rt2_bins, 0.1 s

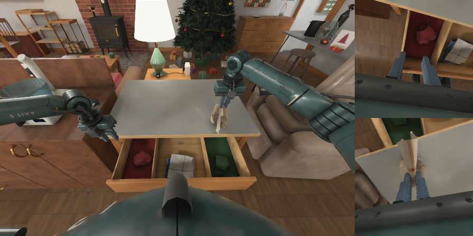R 580 -214 935, 11 -3 -99, 4 100 -3, 11. L 439 280 871, 9 -10 -99, 1 -100 10, 34. Base. Head 0 45. Camera 111 0 1319, 71 0 -71, 0 -100 0

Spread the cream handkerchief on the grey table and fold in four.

0 115 135 128 129 129 128 241 128 128 128 128 128 128 176 128 128 128 128 128
